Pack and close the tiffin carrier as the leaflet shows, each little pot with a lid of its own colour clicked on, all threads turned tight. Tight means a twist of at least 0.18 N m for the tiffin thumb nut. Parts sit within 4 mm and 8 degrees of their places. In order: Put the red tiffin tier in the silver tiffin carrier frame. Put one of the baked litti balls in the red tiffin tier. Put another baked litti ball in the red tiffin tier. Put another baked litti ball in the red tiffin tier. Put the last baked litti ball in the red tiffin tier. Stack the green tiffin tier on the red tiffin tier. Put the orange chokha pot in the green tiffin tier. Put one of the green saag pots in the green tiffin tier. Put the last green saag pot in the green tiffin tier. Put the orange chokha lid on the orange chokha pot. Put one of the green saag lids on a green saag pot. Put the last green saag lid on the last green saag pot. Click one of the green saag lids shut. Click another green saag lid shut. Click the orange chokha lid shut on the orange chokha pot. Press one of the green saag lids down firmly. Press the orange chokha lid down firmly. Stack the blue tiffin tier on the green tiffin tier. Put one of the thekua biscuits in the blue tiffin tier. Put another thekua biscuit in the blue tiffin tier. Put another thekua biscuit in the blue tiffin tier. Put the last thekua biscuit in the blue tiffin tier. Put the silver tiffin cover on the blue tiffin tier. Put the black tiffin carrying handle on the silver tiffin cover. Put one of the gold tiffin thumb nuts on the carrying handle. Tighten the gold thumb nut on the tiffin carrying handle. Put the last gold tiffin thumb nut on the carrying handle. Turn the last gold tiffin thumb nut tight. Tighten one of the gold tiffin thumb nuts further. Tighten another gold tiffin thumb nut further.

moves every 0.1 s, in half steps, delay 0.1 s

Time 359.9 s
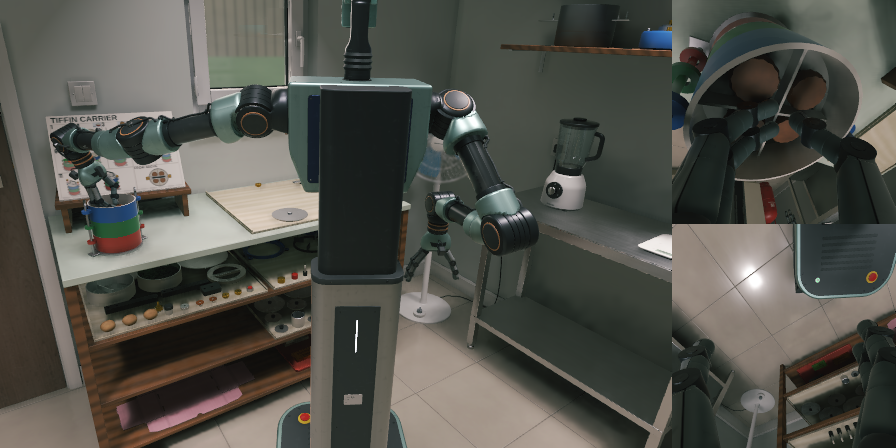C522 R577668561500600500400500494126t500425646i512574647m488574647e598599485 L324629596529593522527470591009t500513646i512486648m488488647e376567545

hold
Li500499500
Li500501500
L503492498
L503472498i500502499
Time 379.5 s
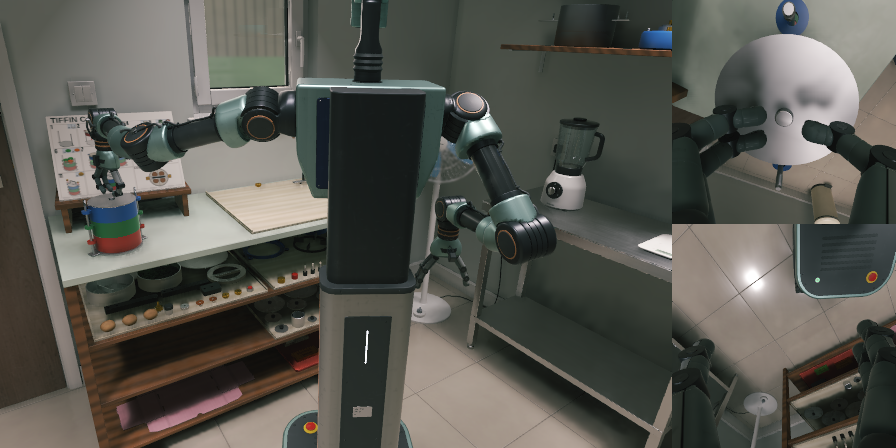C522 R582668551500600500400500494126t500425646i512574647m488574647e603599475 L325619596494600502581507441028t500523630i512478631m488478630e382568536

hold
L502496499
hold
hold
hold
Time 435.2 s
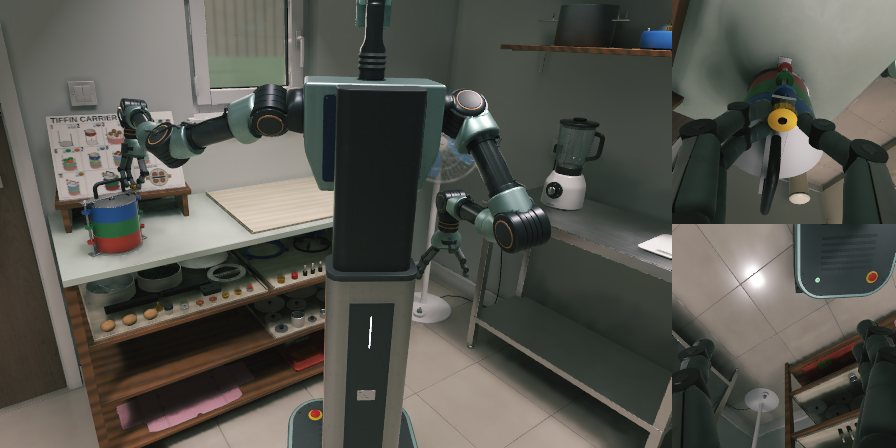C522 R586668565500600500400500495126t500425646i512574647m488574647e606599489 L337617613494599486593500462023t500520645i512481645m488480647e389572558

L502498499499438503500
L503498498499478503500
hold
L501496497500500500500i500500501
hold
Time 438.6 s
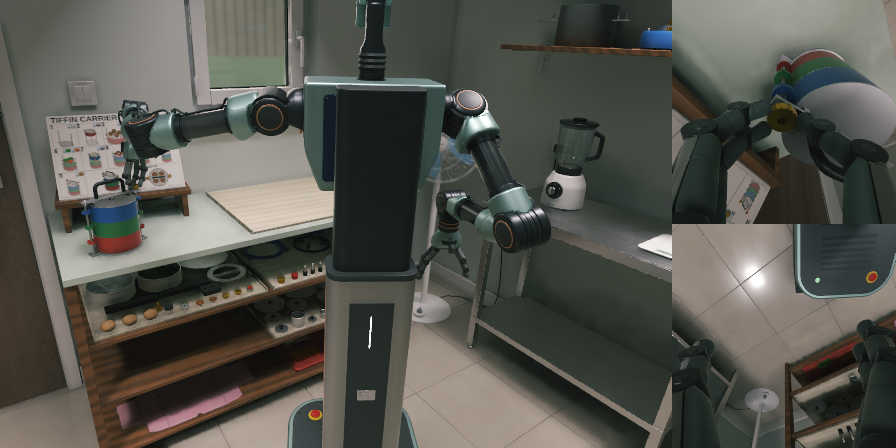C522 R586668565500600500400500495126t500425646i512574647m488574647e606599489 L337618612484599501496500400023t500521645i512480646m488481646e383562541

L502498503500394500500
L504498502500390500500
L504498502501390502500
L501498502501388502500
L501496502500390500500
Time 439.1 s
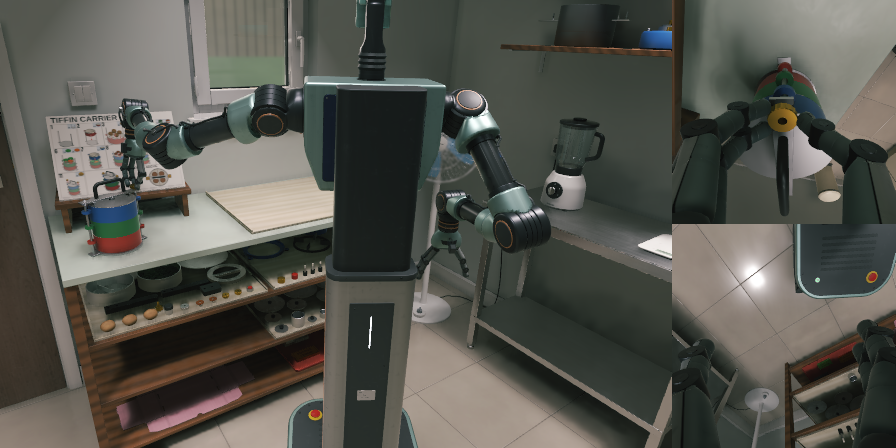C522 R586668565500600500400500495126t500425646i512574647m488574647e606599489 L337618613491599488582500443023t500520645i512480646m488481646e388572555

L501496502500398500500
L500498500498436501500
hold
L503496498
hold
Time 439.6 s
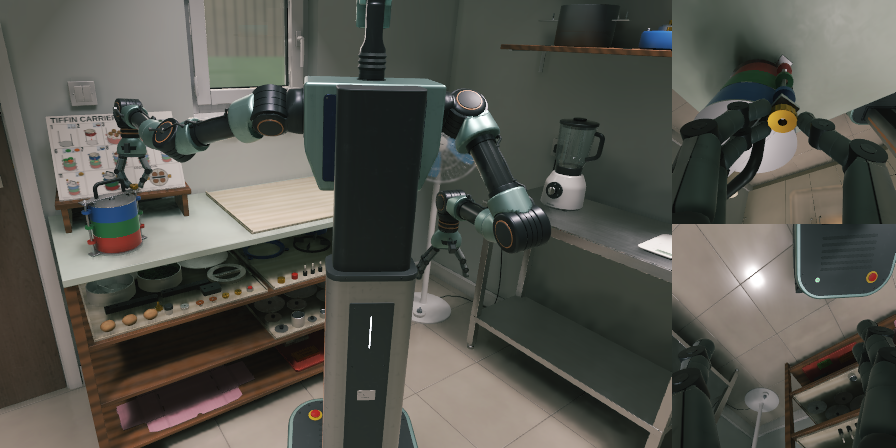C522 R586668565500600500400500495126t500425646i512574647m488574647e606599489 L337618613500599484600500500023t500520645i512480646m488481646e391571565

L501498497501500502500
L502498499
hold
Lt500501500i500503500m500503500
Lt500492497i500506498m500506498
L503496498500508500500t500486495i500510497m500511497
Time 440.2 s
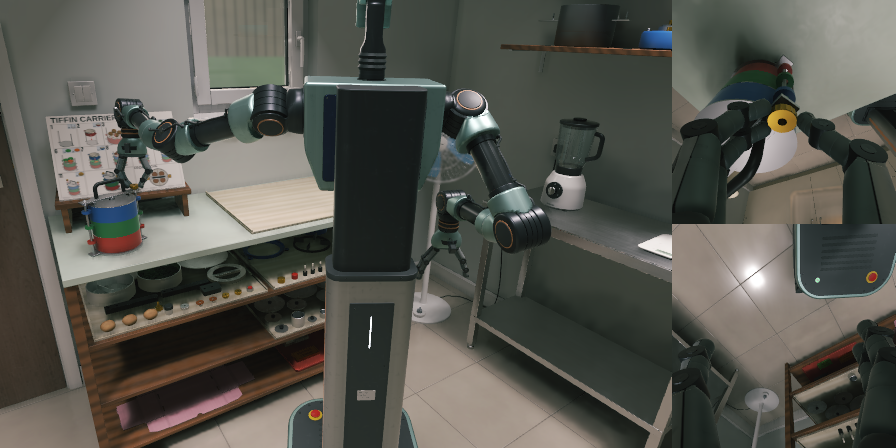C522 R586668565500600500400500495126t500425646i512574647m488574647e606599489 L337618613500599484600500500023t500520645i512481646m488481646e391571565

L503496498500548500500t500489496i500507497m500508497
L502496496500588500500t500489496i500507498m500510497
L504496495500608500500t500487495i500508497m500511496
L502496496500612500500t500486495i500509497m500512496
L501496495500610500500t500484493i500510496m500513495
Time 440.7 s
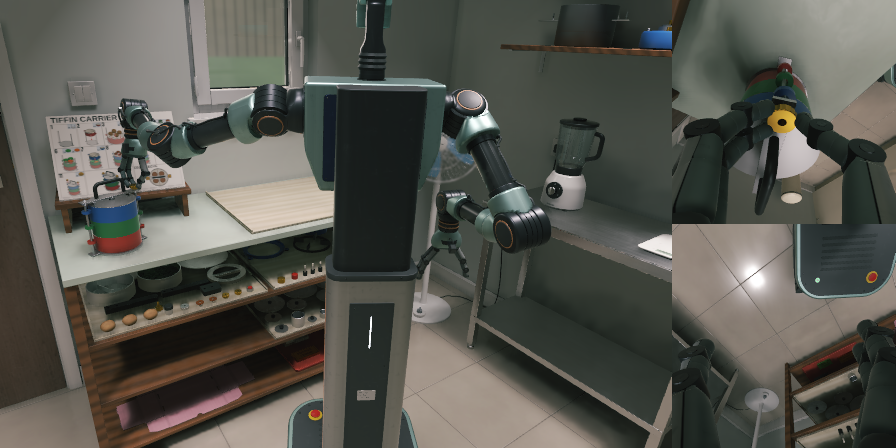C522 R586668565500600500400500495126t500425646i512574647m488574647e606599489 L337618613491599487585500447018t500518644i512484645m488483646e389573558

L501496495500612500500t500483493i500511496m500514495
L500496496500612500500t500482492i500512496m500515494
L500496496500604500500t500482493m500514495
L501496497500564500500t500483493i500511496
L500496500500522500500
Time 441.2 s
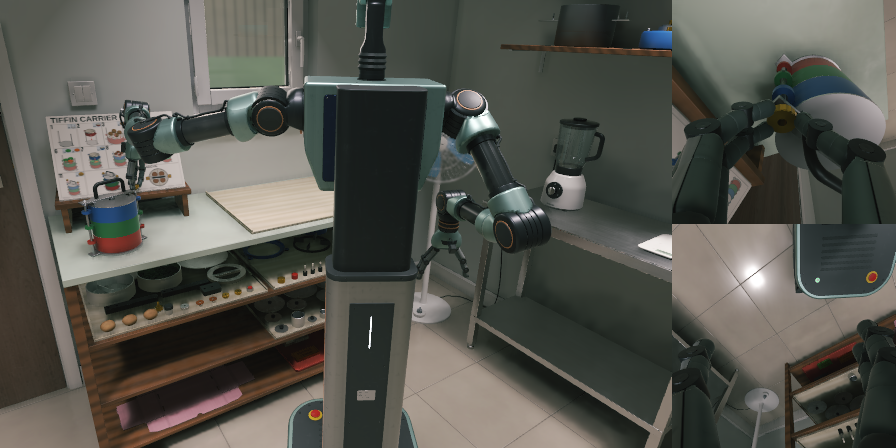C522 R586668565500600500400500495126t500425646i512574647m488574647e606599489 L337618612484599500499500400017t500518644i512484645m488483646e383564542

L500496500502504499500t500487495i500508497m500512496
Lt500490497i500506499m500509497
Lt500488496i500507498m500510496
Lt500491496i500506498m500508497
Lt500496499i500502499m500503499
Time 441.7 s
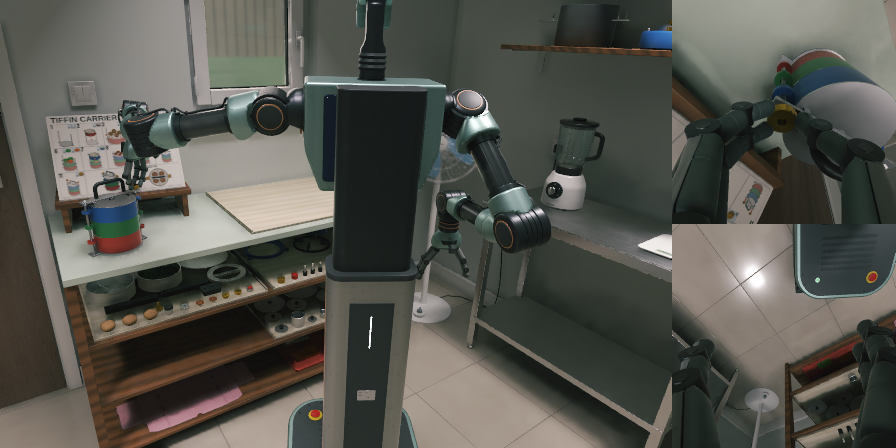C522 R586668565500600500400500495126t500425646i512574647m488574647e606599489 L337618612484599502489500401021t500520645i512483646m488482646e383562540

Lt500501500i500499500m500499500
Lt500502500i500498500m500498500
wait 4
L502496499500492500500
L503496501500454500500
L503498501500412500500i500501499
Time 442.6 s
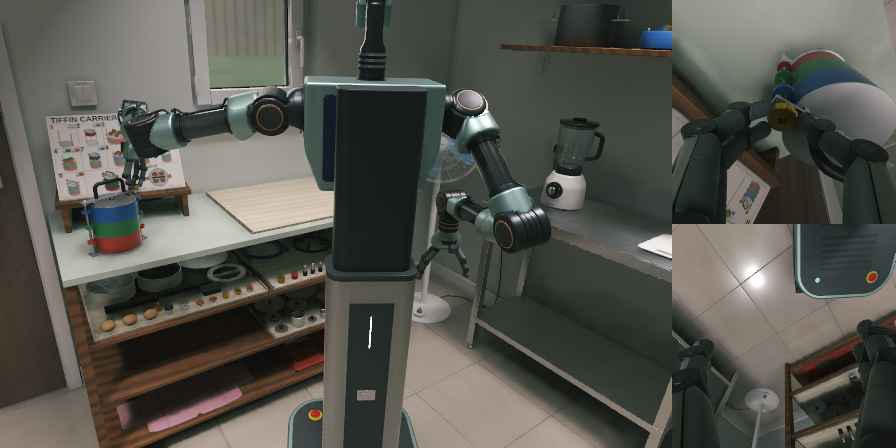C522 R586668564500600500400500495126t500425646i512574647m488574647e606599489 L337617612484599500504501400023t500521645i512481646m488481646e384565543

L504498502500394500500t500499500
L504498502500388500500
L501498502498390501500
L501496502498392501500
L501496502501390502500t500499499
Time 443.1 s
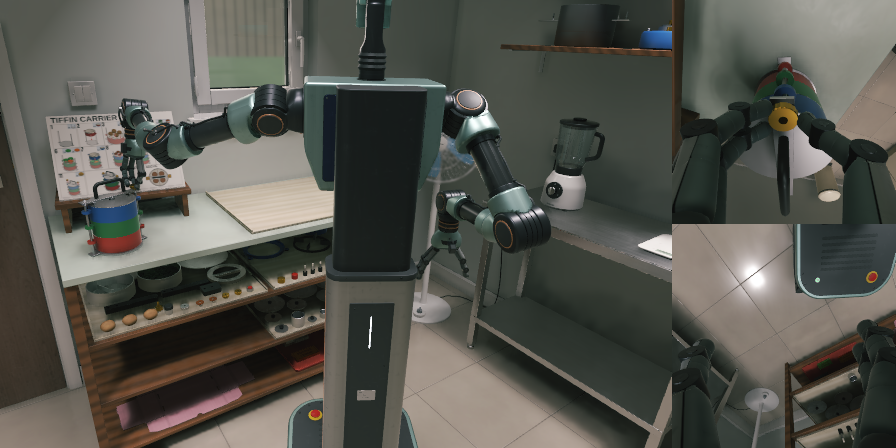C522 R586668565500600500400500495126t500425646i512574647m488574647e606599489 L337618613493599486587500451023t500521645i512482645m488481646e390572559

L501498502501396502500
L502498499500434500500
L502496499498476501500t500498499
Lt500499500
hold
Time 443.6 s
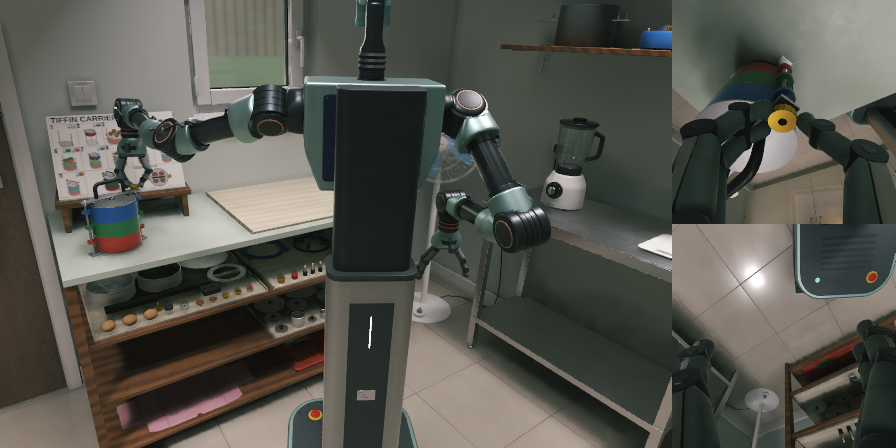C522 R586668565500600500400500495126t500425646i512574647m488574647e606599489 L337618613500599484600500500022t500520644i512482645m488480646e392571565

Lt500503501i500501501m500503500
L503498498t500496499i500502500m500505499
L503500498500506500500t500483493i500512496m500514495
L504498495500546500500t500471486i500520492m500522490
L504498495500588500500t500475488m500521491
L503496493500606500500t500481491i500514495m500518493
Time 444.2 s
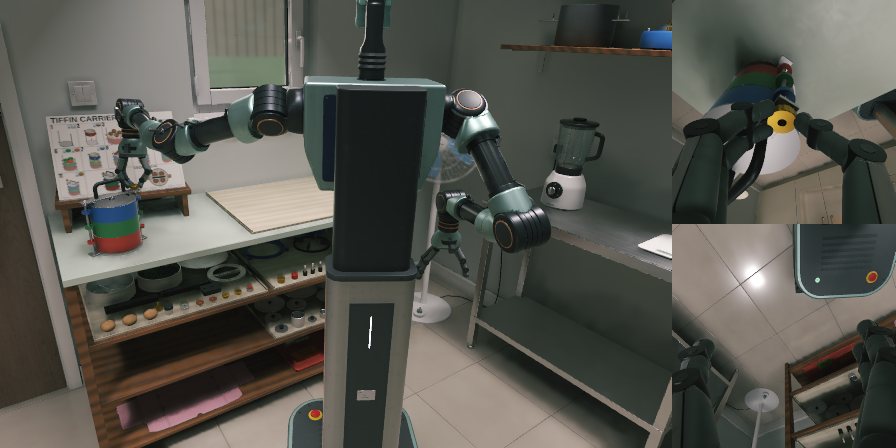C522 R586668565500600500400500495126t500425646i512574647m488574647e606599489 L337618613496599484597500477016t500517644i512485645m488483646e390572561

L503496493500612500500t500482492i500512496m500517494
L500496493500610500500t500481491i500513495m500518493
L500496493500612500500
L499496494500610500500t500482492i500513495m500517493
L498496497499604498500t500483493i500512496m500516494
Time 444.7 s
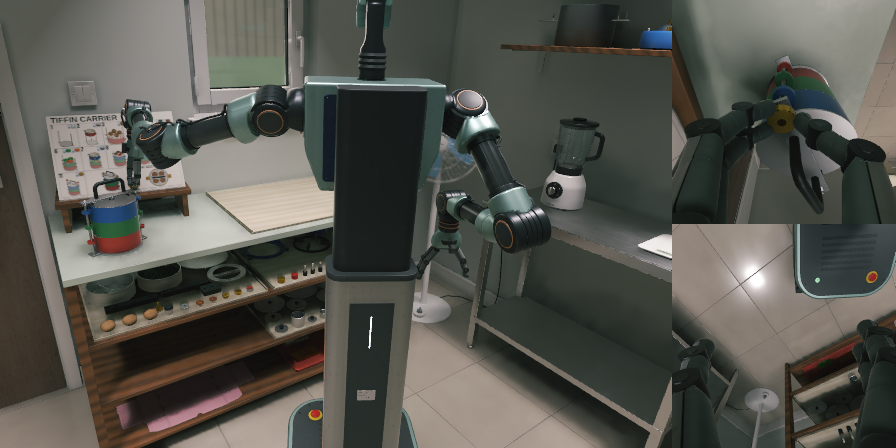C522 R586668565500600500400500495126t500425646i512574647m488574647e606599489 L338618612485599494538500408016t500517644i512485645m488483646e386570547

L499496498500564500500
L499496498502522499500i500511496m500515494
Lt500484493
L500496500500500500500t500487495i500509497m500513496
Lt500486494m500513495
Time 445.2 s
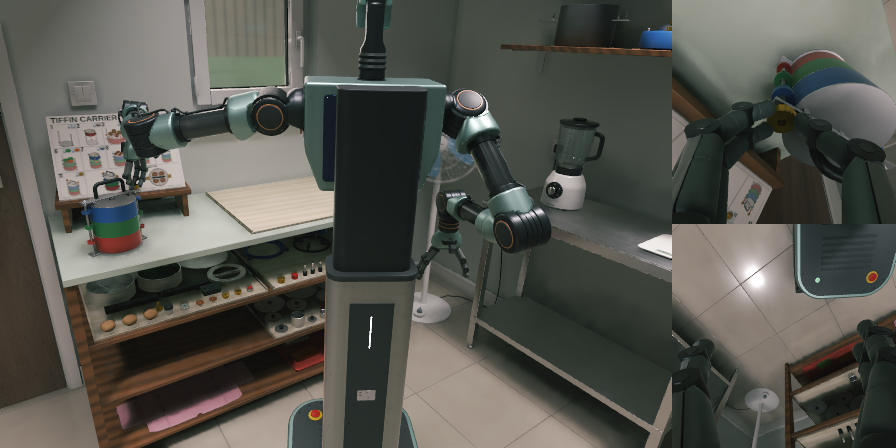C522 R586668565500600500400500495126t500425646i512574647m488574647e606599489 L337618612485599502490500401017t500517644i512485645m488483646e383562540

Lt500485494i500510497m500514495
Lt500488496i500507498m500510497
Lt500496499i500503499m500504499
Lt500501500i500499500m500499500
Lt500502500i500498500m500498500
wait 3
Lt500499499i500501499
L502498499500492500500
L502498499500454500500i500502499
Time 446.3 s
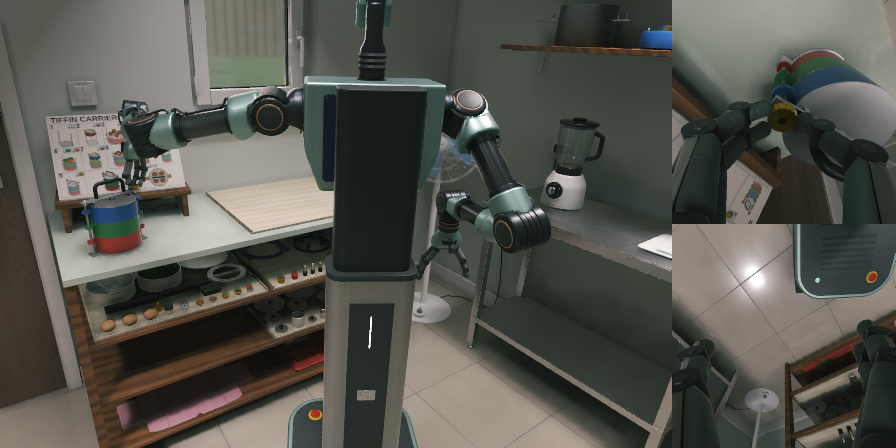C522 R586668565500600500400500495126t500425646i512574647m488574647e606599489 L337618612484599502490500401022t500520645i512482645m488481646e383562541

L503498501500412500500
L504498502500394500500
L504498502501390502500i500502500
L501498502501388502500
L501496502500390500500t500499500
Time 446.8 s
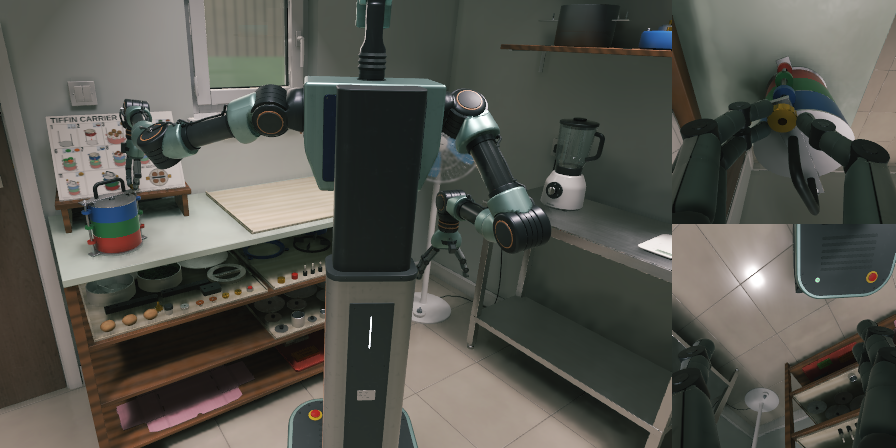C522 R586668565500600500400500495126t500425646i512574647m488574647e606599489 L337618613488599490569501427022t500520644i512483645m488480646e388572555

L501496502500390500500
L500498500498398501500
L502498499498434501500
Lt500499500
L502496496501496502500m500501500
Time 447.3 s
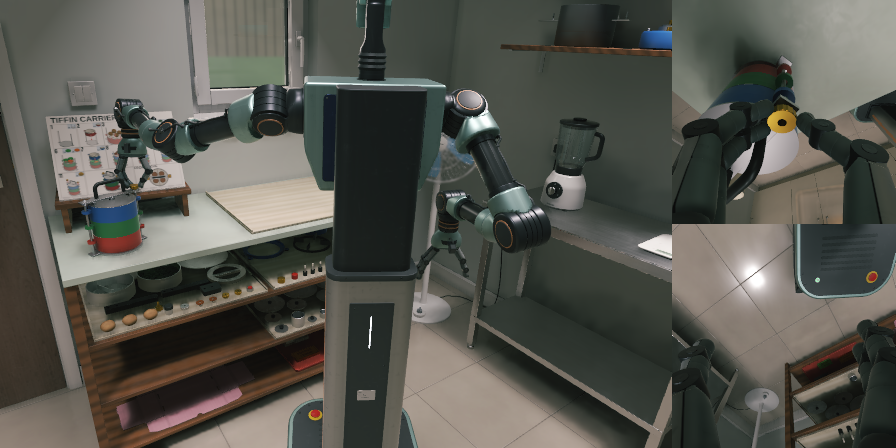C522 R586668565500600500400500495126t500425646i512574647m488574647e606599489 L337618613500599484600500499021t500520644i512483645m488480646e391571565

hold
hold
L502498496500502500500t500503501i500498501m500503500
L502498496500510500500t500492498i500506499m500508498
L503498493500548500500t500481492i500514495m500516494
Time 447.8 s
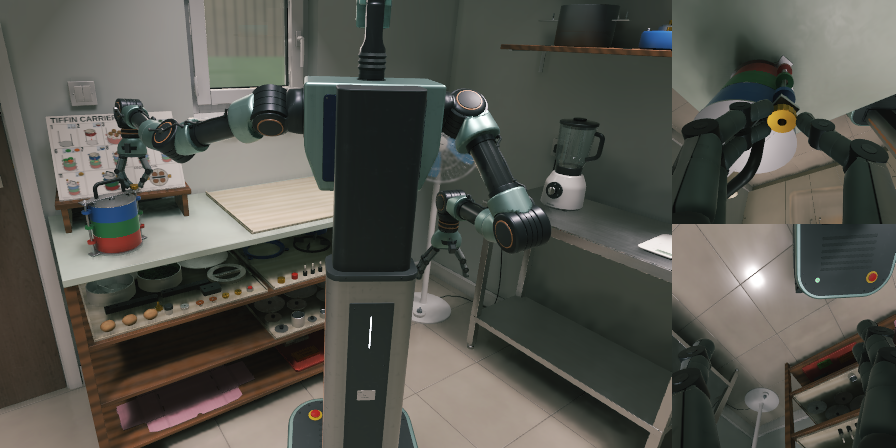C522 R586668565500600500400500495126t500425646i512574647m488574647e606599489 L337618613500599485600500500022t500520645i512482646m488481647e391571564

L504496495500588500500t500479491i500516494m500516493
L503496493500606500500t500484493i500513495m500513495
L503496493500614500500t500483493i500514495m500513495
L503496493500610500500t500482493i500515495m500514495
L500496493500610500500t500481492m500515494
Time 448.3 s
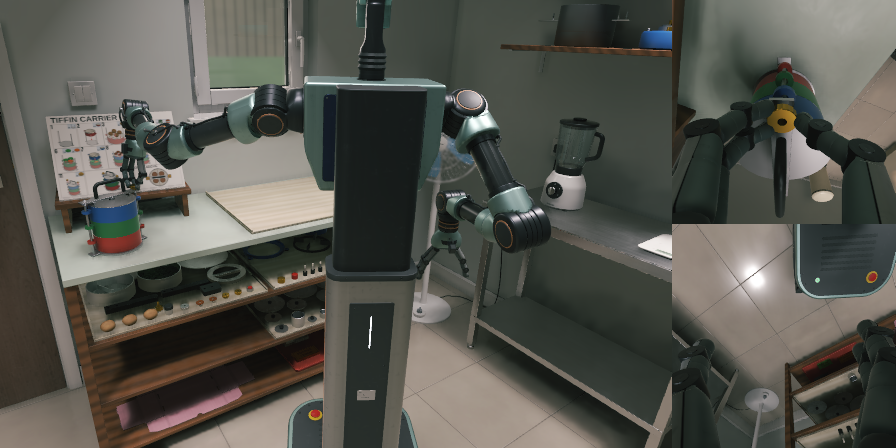C522 R586668565500600500400500495126t500425646i512574647m488574647e606599489 L337618612489599489572500430017t500518644i512483645m488484646e388572554

L500496493500612500500
L500496493500604500500t500484493i500515495m500514495
L500496496500564500500t500485494i500514495m500513495
L501496497t500487495i500513496
Lm500512496
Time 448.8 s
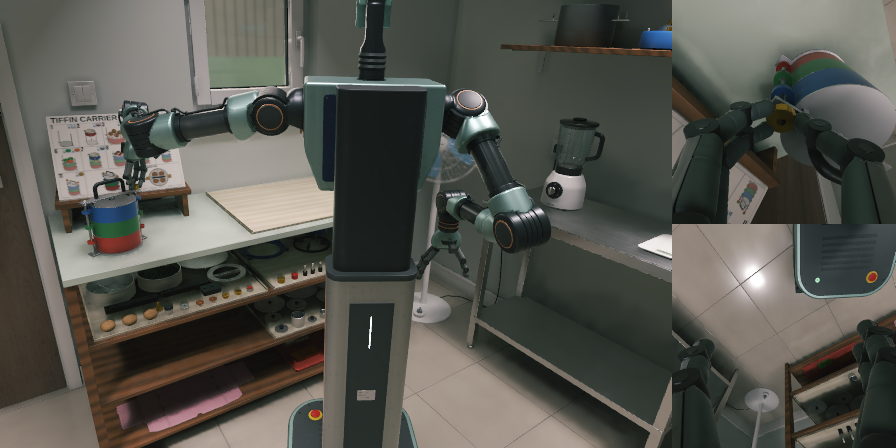C522 R586668565500600500400500495126t500425646i512574647m488574647e606599489 L337618612484599502490500400017t500517644i512483646m488483646e383562540

Lt500490496i500510497m500510497
L501496497500500500500t500492497i500508497m500507497
Lt500497499i500503499m500503499
Lt500501500i500499500m500499500
Lt500502500i500498500m500498500
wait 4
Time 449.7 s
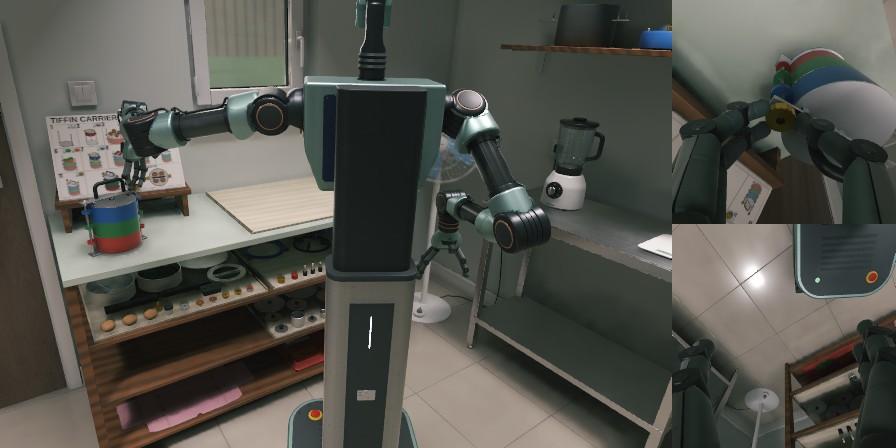C522 R586668565500600500400500495126t500425646i512574647m488574647e606599489 L337618612484599502489500401023t500520645i512480646m488480646e383561540

L503496498500492500500i500501500
L504496500500454500500
L503498501500412500500i500502500
L502498503500392500500i500502499
L502498503500388500500
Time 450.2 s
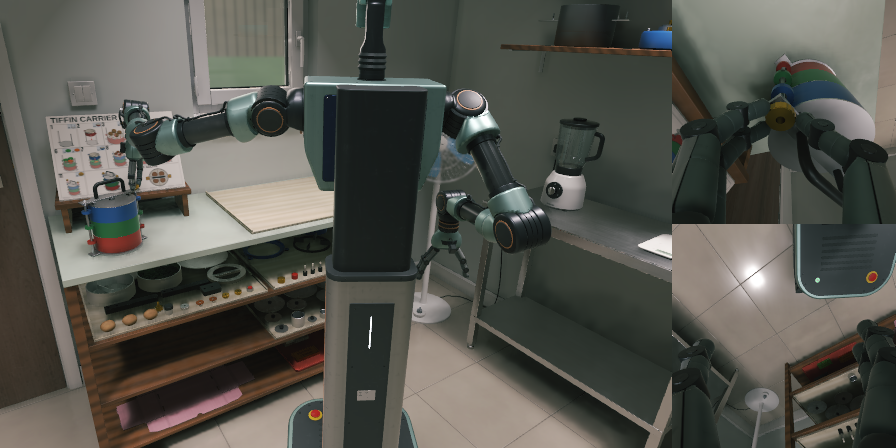C522 R586668565500600500400500495126t500425646i512574647m488574647e606599489 L337618612486599494542500409023t500520645i512480646m488480646e386570548

L504498502501388502500
L503498501499390503500
L500496500498388501500t500499500
L501496502500396500500
L503498501501438502500
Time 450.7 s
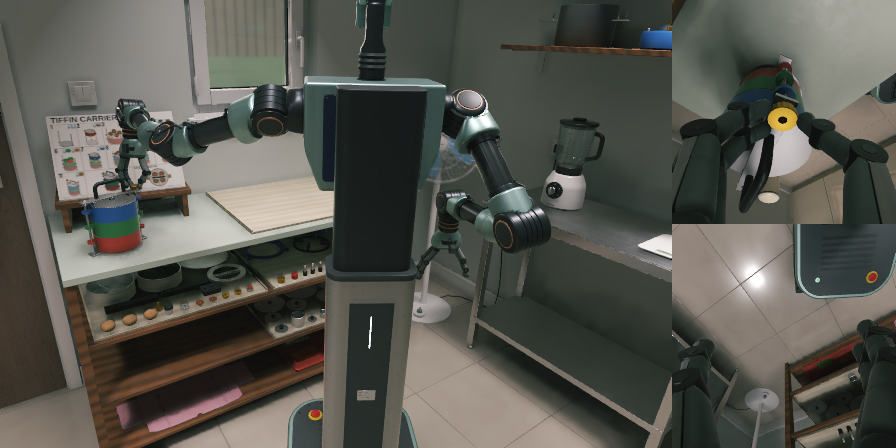C522 R586668565500600500400500495126t500425646i512574647m488574647e606599489 L337618613498599485598500482023t500520645i512481646m488480646e390572561

L501498497501480502500
hold
Li500500501
Lt500501501i500502501m500503500
L502496499498500501500t500496499i500502500m500504499
L502496499500506500500t500485494i500511496m500512496
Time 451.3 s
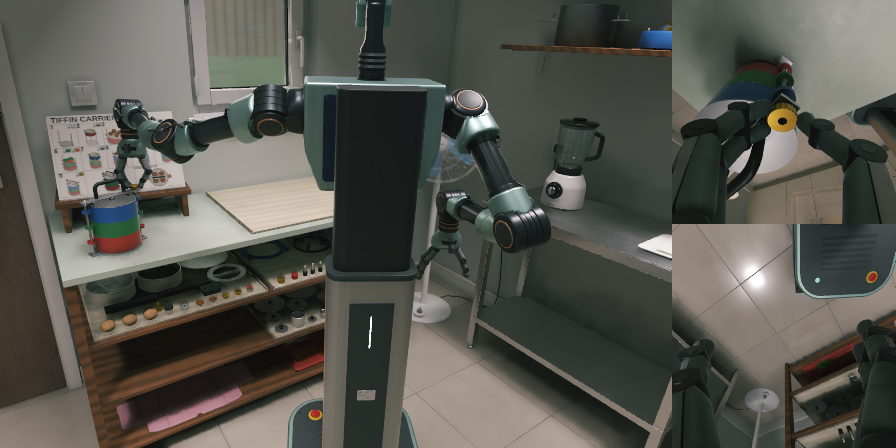C522 R586668565500600500400500495126t500425646i512574647m488574647e606599489 L337618613500599485600500500022t500520645i512481647m488482646e391571564

L503496498500546500500t500475489i500517493m500518493
L502496496500588500500t500479490i500515494m500515494
L502496496500608500500t500480491
L502496496501610502500t500482492i500513495m500513495
L501494495500612500500t500484493i500512496m500512496
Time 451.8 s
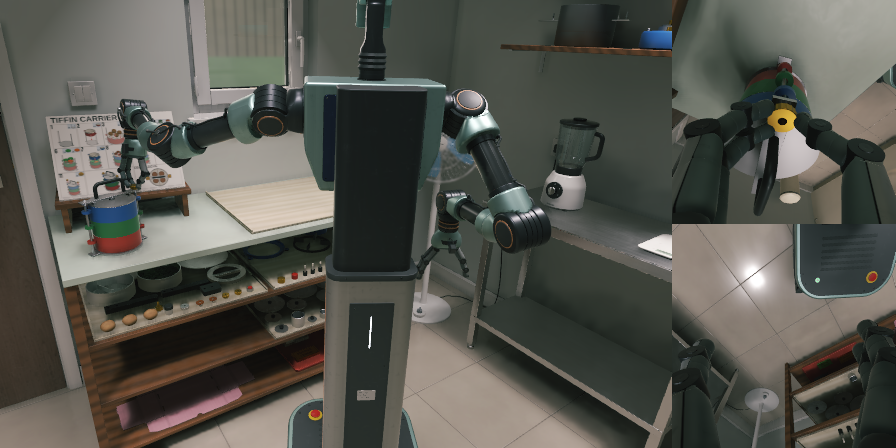C522 R586668565500600500400500495126t500425646i512574647m488574647e606599489 L337618612492599486586500449017t500517644i512483646m488484646e390573558

L501494495500612500500t500485494i500511496m500511496
L500496496500614500500
L500496496500604500500t500486495i500510497
L501494497500566500500m500510497
L501494497500524500500t500487495
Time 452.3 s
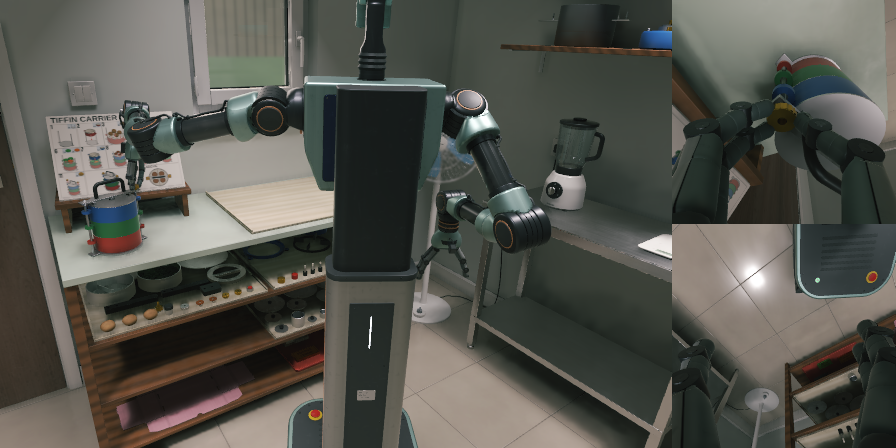C522 R586668565500600500400500495126t500425646i512574647m488574647e606599489 L337618612484599500501500400017t500518645i512483646m488484646e383564542

L502496499t500488495
Lt500489496i500509497m500509497
Lt500492497i500506498m500506498
Lt500497499i500502499m500502499
Lt500501500i500499500m500499500
Lt500502500i500498500m500498500
Li500498500m500498500
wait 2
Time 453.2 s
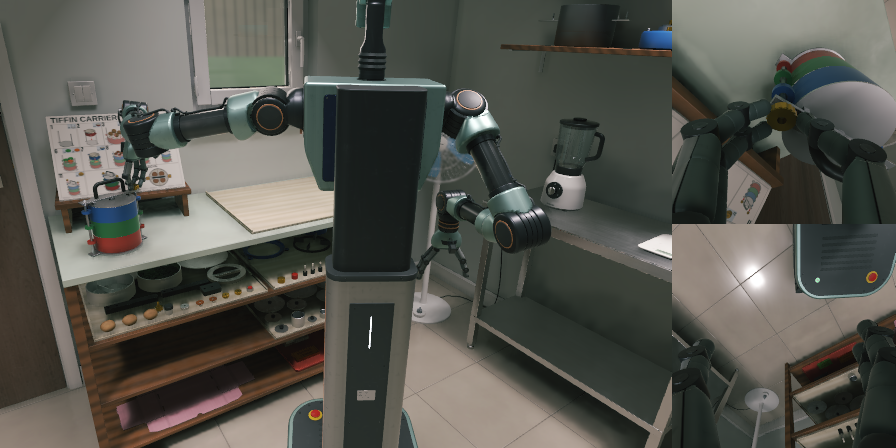C522 R586668565500600500400500495126t500425646i512574647m488574647e606599489 L337618612484599502490500400023t500520645i512480646m488481646e383562540

hold
L503496498500492500500
L503496498500454500500
L503498501500414500500
L502498503500392500500
L502498503500388500500
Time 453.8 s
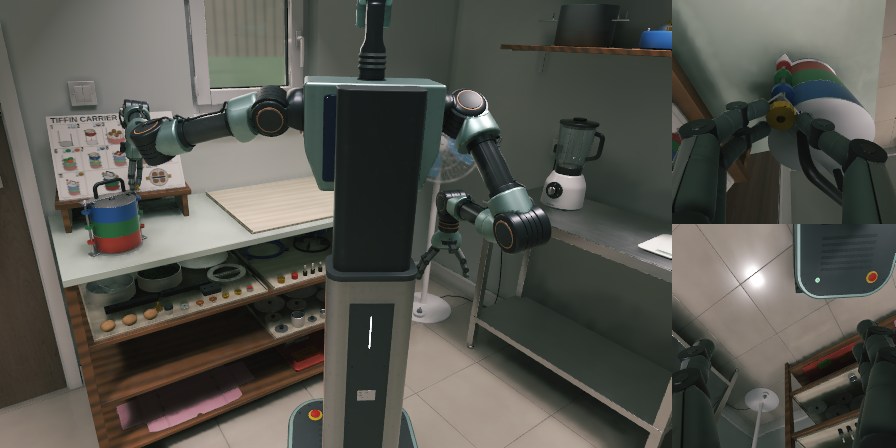C522 R586668565500600500400500495126t500425646i512574647m488574647e606599489 L337618612486599493544500410023t500520645i512479646m488480646e386570549

L504498502500390500500i500501500
L503498501501388502500
L501496502501390502500
L501496502500398500500
L501496502498436501500
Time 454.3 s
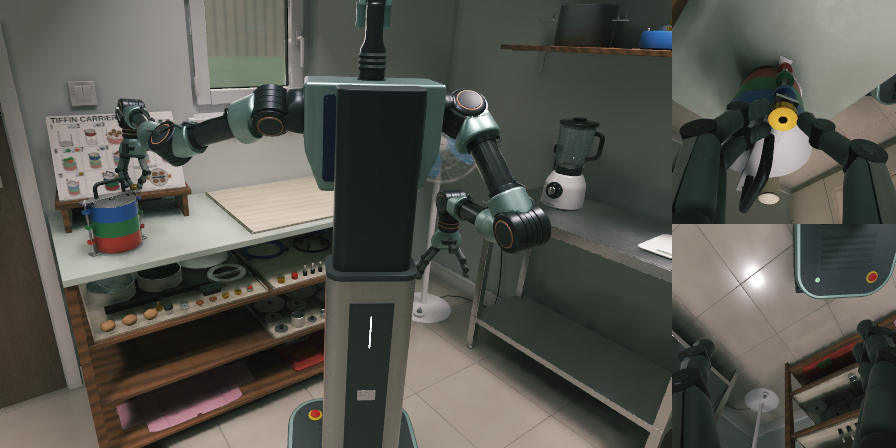C522 R586668565500600500400500495126t500425646i512574647m488574647e606599489 L337618613497599485598500482024t500521645i512480646m488480646e390572561

L502498499498478501500
hold
hold
Lt500497500i500503500m500503500
L503498498501508502500t500494498i500504499m500505499
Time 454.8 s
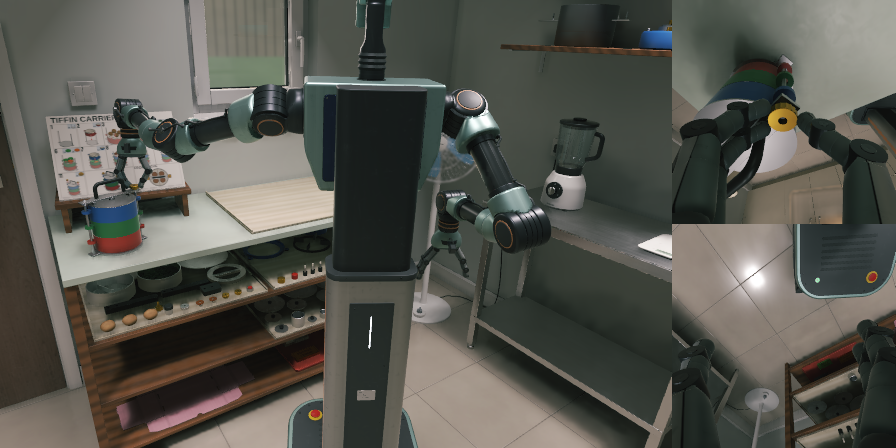C522 R586668565500600500400500495126t500425646i512574647m488574647e606599489 L337618613500599484600500501023t500521645i512480646m488480646e391571565

L503498498501546502500t500485494i500511496m500511496
L504498495500588500500t500483493i500512495m500513495
L504498495500608500500t500485494i500511496
L501496495500612500500t500483493i500513496m500513495
L501496495500612500500
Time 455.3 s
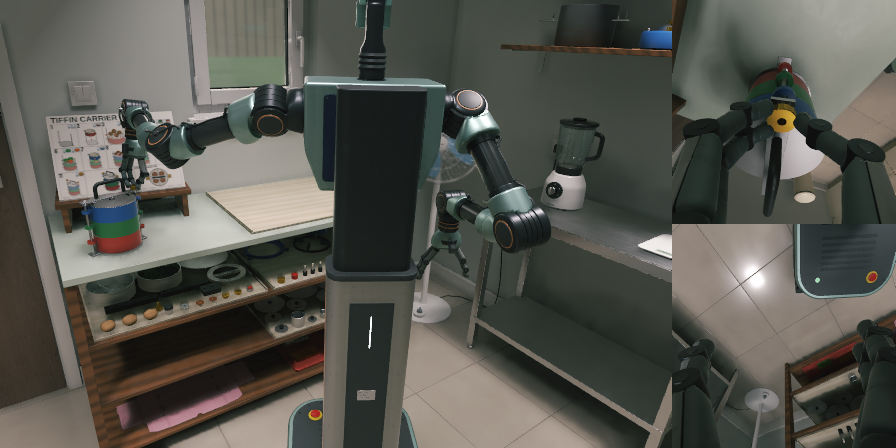C522 R586668565500600500400500495126t500425646i512574647m488574647e606599489 L337618613490599488580501440017t500517644i512483645m488483646e389573557

L501496495500612500500
L500496496500610500500i500512496
L500496496500604500500t500485494m500512496
L501496497500566500500
hold
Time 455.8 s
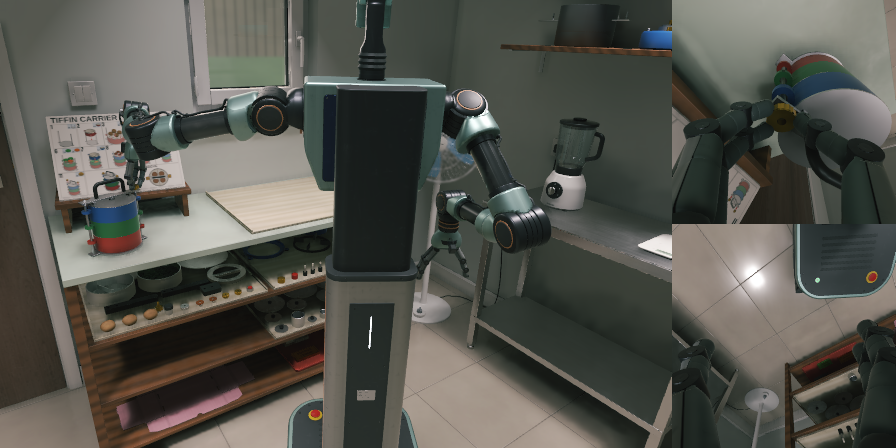C522 R586668565500600500400500495126t500425646i512574647m488574647e606599489 L337618612483599501494500400017t500517644i512483646m488483646e383564541

Lt500487495i500511496m500511496
L502496499500500500500i500510496
Lt500487495i500510497
Lt500488495i500509497m500510497
Lt500491497i500507498m500507498
Lt500497499i500503499m500503499
Lt500501500i500499500m500499500
Lt500502500i500498500m500498500
Lt500503500i500497500m500497500
Lt500503500i500497500m500497500
hold
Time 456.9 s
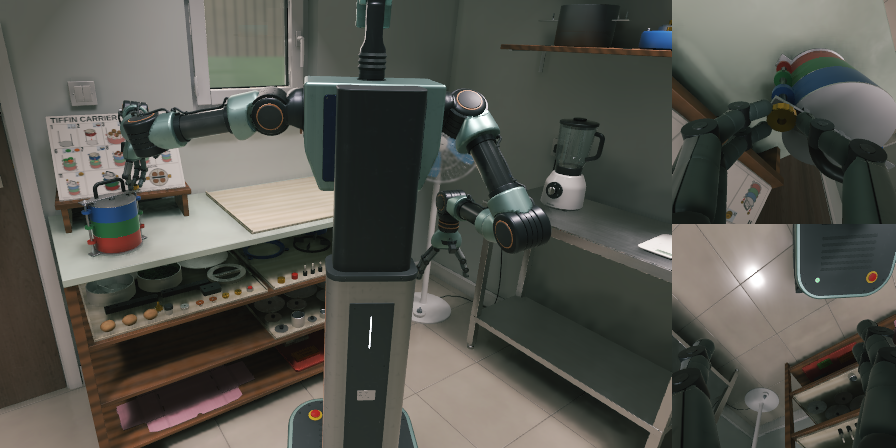C522 R586668565500600500400500495126t500425646i512574647m488574647e606599489 L337618612484599502490500401023t500520645i512480646m488480646e383562540

Lt500502500i500498500m500498500
L502494499t500502500m500498500
L502478499i500498500
L503462498500498500500
L510464501502490499500t500501500
L515476505503480498500
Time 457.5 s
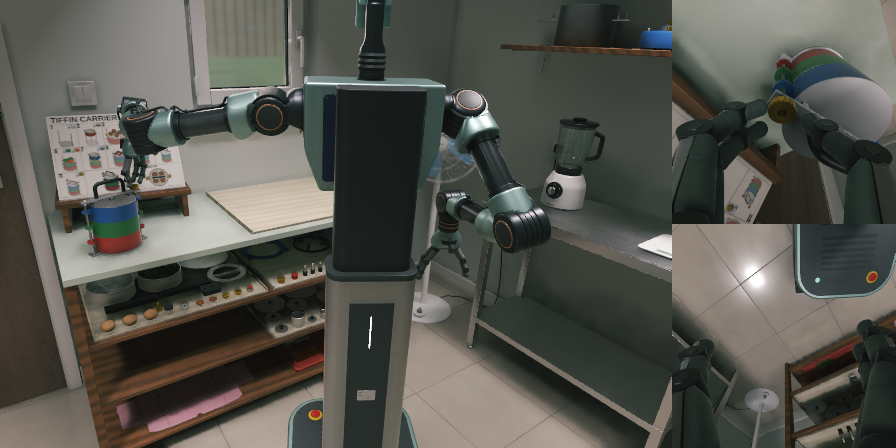C522 R586668565500600500400500495126t500425646i512574647m488574647e606599489 L337614612484599502490500400029t500524645i512477646m488477646e382559540

L524498513506462494500
L535520519508444493500
L542538524508430493500
L546546526508422493500
L547552528508420490500
